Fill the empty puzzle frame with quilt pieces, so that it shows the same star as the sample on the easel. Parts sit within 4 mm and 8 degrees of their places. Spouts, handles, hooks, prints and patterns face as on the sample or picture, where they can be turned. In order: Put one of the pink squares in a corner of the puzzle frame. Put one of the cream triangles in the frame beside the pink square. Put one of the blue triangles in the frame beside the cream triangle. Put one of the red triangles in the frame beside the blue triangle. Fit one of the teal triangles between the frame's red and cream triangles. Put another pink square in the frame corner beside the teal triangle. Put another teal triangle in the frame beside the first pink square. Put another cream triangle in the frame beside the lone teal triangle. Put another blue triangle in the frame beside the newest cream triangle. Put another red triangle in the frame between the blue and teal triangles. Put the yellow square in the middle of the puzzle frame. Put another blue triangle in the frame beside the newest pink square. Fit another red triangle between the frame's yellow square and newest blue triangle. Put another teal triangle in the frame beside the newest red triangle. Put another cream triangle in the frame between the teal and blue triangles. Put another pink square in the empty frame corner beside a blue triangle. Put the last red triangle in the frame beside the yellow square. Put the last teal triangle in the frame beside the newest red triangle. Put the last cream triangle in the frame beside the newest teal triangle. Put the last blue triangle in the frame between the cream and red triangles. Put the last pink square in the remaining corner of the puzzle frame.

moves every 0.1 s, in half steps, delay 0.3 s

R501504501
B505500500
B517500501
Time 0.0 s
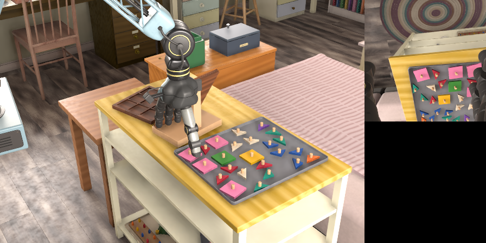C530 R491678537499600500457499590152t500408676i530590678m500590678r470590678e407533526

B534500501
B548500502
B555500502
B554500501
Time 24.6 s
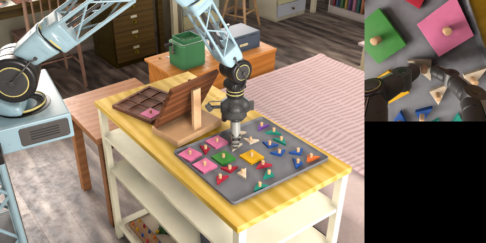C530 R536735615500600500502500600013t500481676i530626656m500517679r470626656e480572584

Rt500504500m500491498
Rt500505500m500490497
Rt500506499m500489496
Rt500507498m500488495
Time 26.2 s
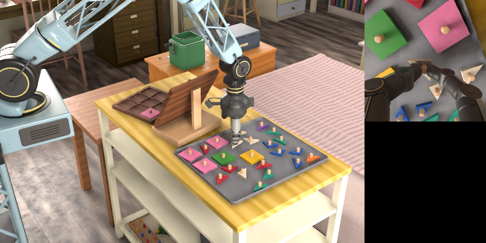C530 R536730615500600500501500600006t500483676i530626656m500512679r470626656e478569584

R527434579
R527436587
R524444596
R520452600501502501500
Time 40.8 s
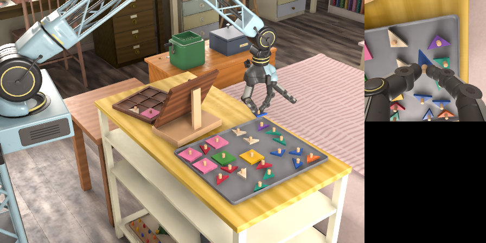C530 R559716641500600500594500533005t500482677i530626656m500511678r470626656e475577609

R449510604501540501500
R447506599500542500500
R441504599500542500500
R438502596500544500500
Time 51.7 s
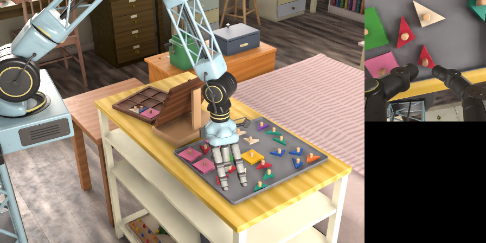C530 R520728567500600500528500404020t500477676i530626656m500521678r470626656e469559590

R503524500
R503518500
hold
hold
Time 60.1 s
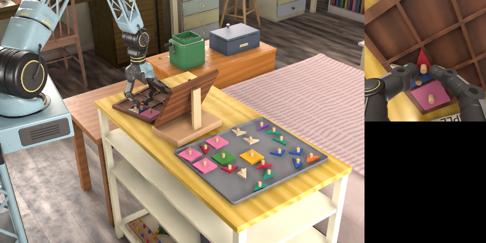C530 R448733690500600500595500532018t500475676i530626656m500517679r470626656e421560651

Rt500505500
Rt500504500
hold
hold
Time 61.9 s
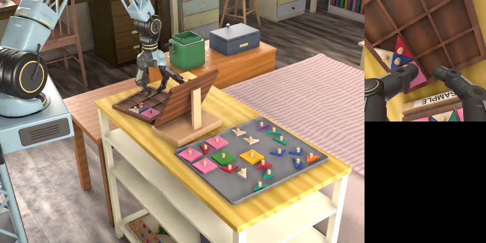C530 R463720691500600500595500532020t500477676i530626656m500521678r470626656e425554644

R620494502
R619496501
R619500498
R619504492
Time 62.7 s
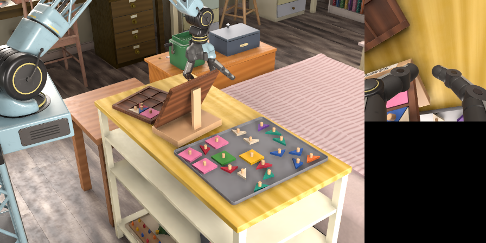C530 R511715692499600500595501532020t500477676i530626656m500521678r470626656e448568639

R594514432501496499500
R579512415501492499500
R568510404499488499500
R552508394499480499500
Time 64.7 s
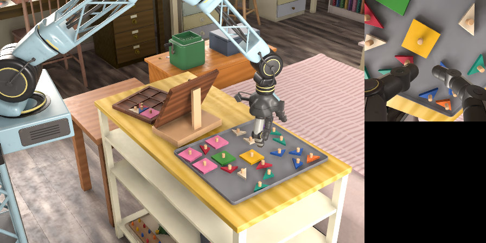C530 R558722593500600500546500589020t500477676i530626656m500521678r470626656e481572574

R505524457
R504518479
R504512490
hold
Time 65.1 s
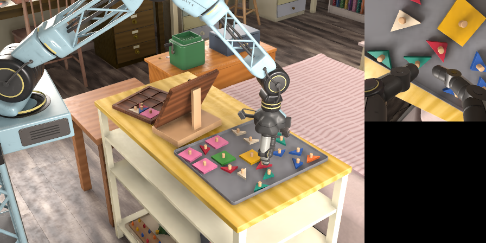C530 R560726575500600500541500591020t500477676i530626656m500521678r470626656e483574563

hold
hold
R503512503
R503520503
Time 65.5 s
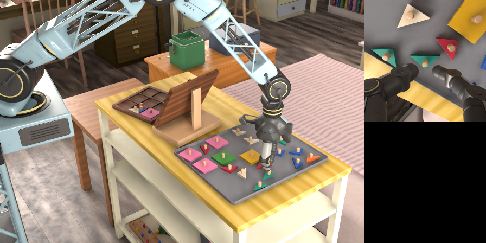C530 R560729572500600500541500591020t500477676i530626656m500521678r470626656e484576561

R503528503500502500500
R503530503
R503526503
R503518500
hold
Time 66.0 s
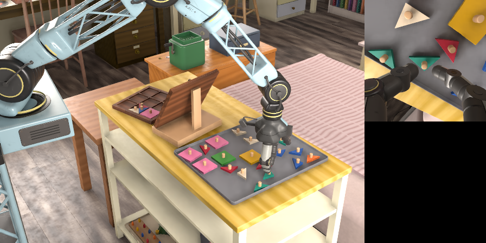C530 R560731572500600500541500591020t500477676i530626656m500521678r470626656e485578562

hold
hold
Rt500506500m500492500
hold
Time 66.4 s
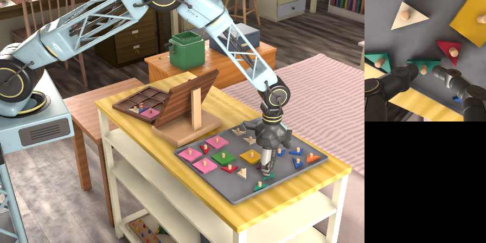C530 R560735572500600500542500591020t500477676i530626656m500521678r470626656e486580562

Rm500491499
hold
Rt500502500m500495499
Rt500503500m500493499
Rt500504500m500491499
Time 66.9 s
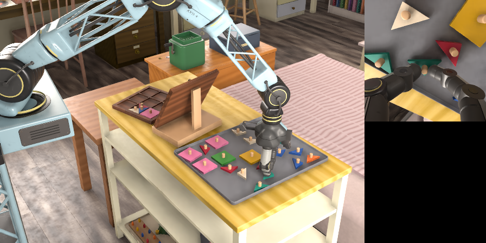C530 R560735572500600500542500591009t500482676i530626656m500514678r470626656e486580562

Rt500505499m500490498
Rt500506498m500490496
Rt500507497m500490495
hold
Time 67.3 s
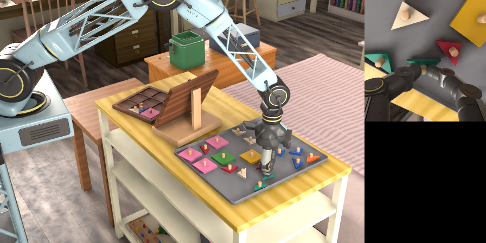C530 R560735572500600500542500591006t500482677i530626656m500511679r470626656e486580562

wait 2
R504502501
R504496501
R501480501
R500462503
R502450516
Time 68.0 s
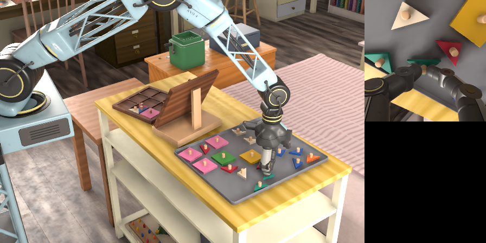C530 R560735572500600500542500591005t500483676i530626656m500511679r470626656e486580562

R503448534
R504450562
R504454585
R505464605500502500500
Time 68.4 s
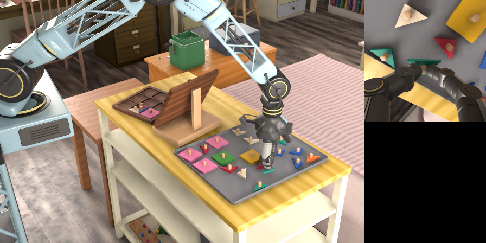C530 R560727573500600500542500591005t500483676i530626656m500511679r470626656e483575562

R505474613
R502484616500504500500
R501490617
R498498617501504501500
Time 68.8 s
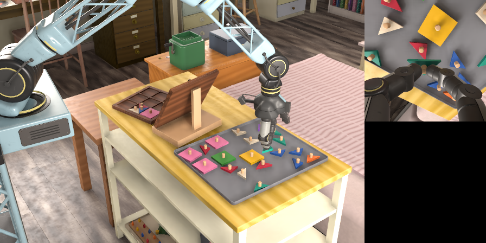C530 R561717589500600500542500591005t500483676i530626656m500511679r470626656e480570571

R498502617501506501500
R495508617500506500500
R494508619500506500500
R489512618500506500500
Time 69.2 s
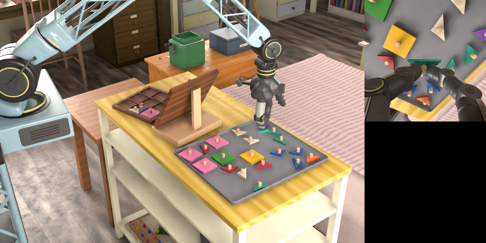C530 R560714613500600500544500590005t500483676i530626656m500511679r470626656e479571584

R488514613500506500500
R484514615501506499500
R479512616501506499500
R471512614501506499500
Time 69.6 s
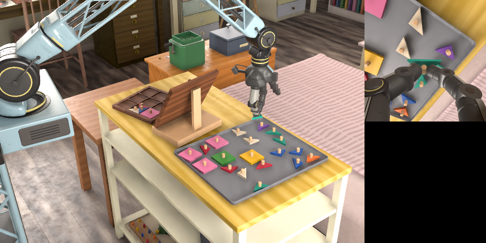C530 R558715637500600500549500587005t500483676i530626656m500511679r470626656e478575599

R465510611501506499500
R454510605501506501500
R444506601501506501500
R432504593500506500500
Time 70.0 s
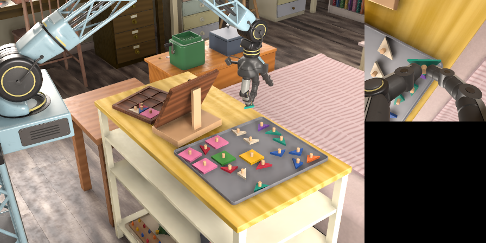C530 R553717661500600500553500585005t500483676i530626656m500511679r470626656e476580613

R424500585501506499500
R414500572500506500500
R403500560501506501500
R395500546501506501500
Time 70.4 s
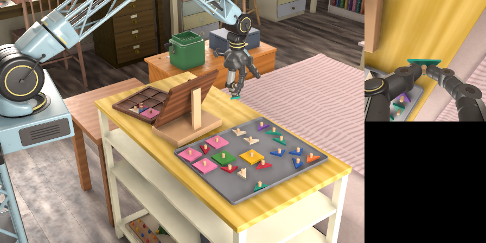C530 R541718682500600500556500583005t500483676i530626656m500511679r470626656e470581625

R390498533500506500500
R389500517499506501500
R386504509499506501500
R387506499499506501500
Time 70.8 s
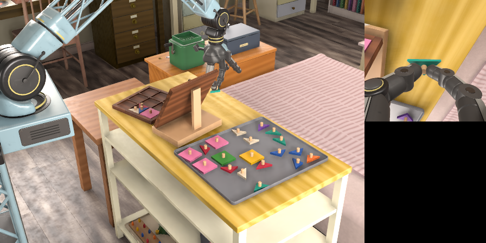C530 R521717694500600501560499580005t500483676i530626656m500511679r470626656e459574633

R387506493501506501500
R387510491501506501500
R387512488499506501500
R387516488
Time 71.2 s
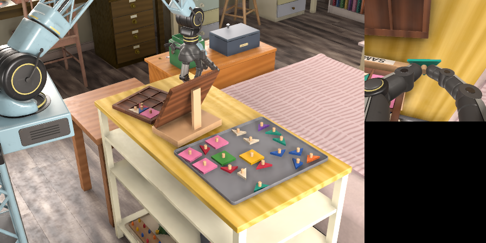C530 R497717696501600500564500577005t500483676i530626656m500511679r470626656e447565637

R387516488499502501500
R389520485500502503500
R392520488
R404524490
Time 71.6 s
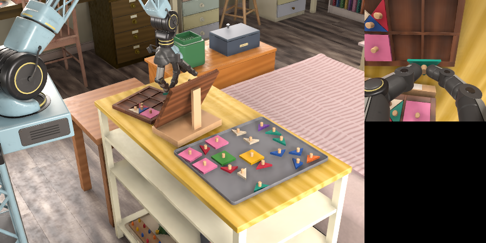C530 R473719694501600500567499575005t500483676i530626656m500511679r470626656e435557639

R418524493
R439524494
R459522494
R479518496
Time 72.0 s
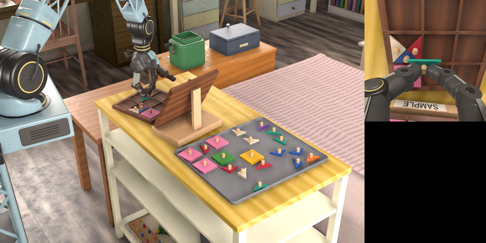C530 R451722691500600500567500574005t500483676i530626656m500511679r470626656e425553642

R493512499
R500506503
R503504503500502500500
hold
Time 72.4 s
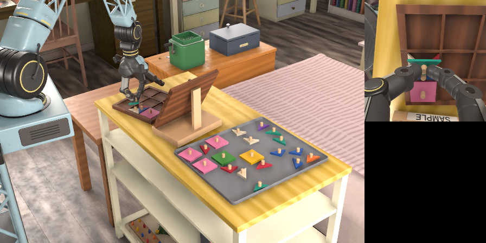C530 R441726689500600500567500574005t500483676i530626656m500511679r470626656e420553645

hold
R501510501499498499500
R500518503497496497500
R500522503497498497500
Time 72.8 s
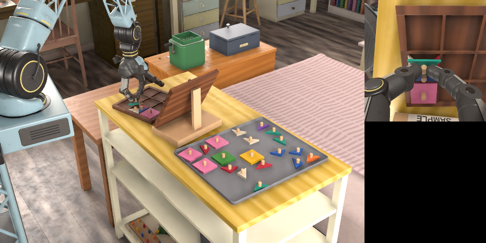C530 R441727689500600500568500573005t500483676i530626656m500511679r470626656e420554646

R501520501497500497500
R501518499
R500516500
R501516501
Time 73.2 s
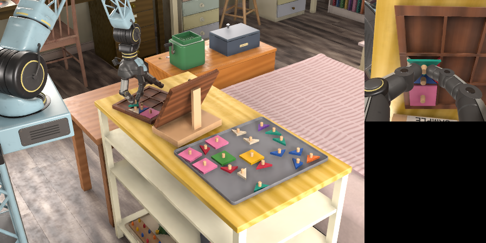C530 R440729690502600499567500574005t500483676i530626656m500511679r470626656e419556648

R503512500
R503510500503500503500
R503506500504500504500
R503504500504500504500
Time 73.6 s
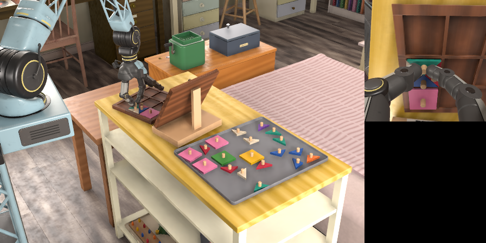C530 R440732690502600498567500574005t500483676i530626656m500511679r470626656e418558651

hold
hold
Rt500492500m500508500
Rt500487499m500507499
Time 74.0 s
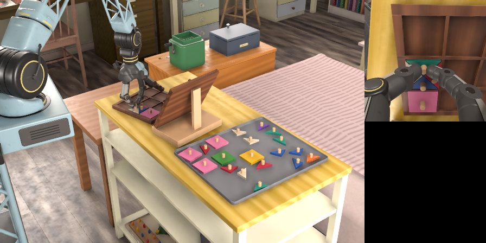C530 R440733690501600500567500574005t500483676i530626656m500511679r470626656e421558649

Rt500487499m500507499
Rt500494500m500507500
Rt500502500m500504500
Rt500505500m500502500
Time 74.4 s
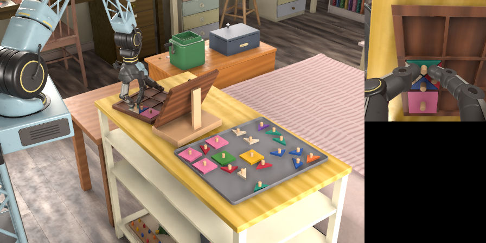C530 R440733690500600500567500574014t500478676i530626656m500515678r470626656e422558649

Rt500505500
hold
hold
hold
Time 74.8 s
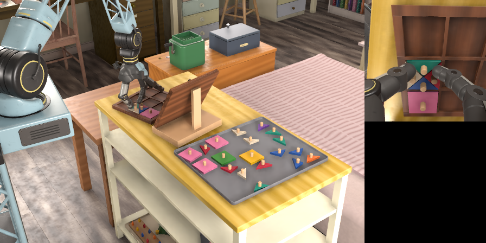C530 R440733690500600500567500574024t500474676i530626656m500521678r470626656e422558649

R501500501
R501494501
R503482500
R504470499
R514464500
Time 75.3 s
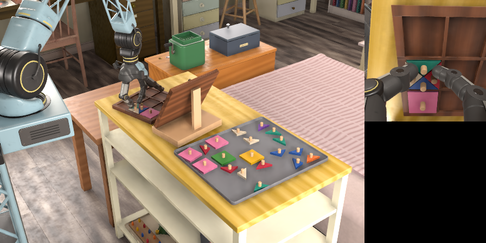C530 R440732690500600500567500574021t500477676i530626656m500521678r470626656e422558649

R530466501
R557468502
R582468501499502501500
R603472500499508501500
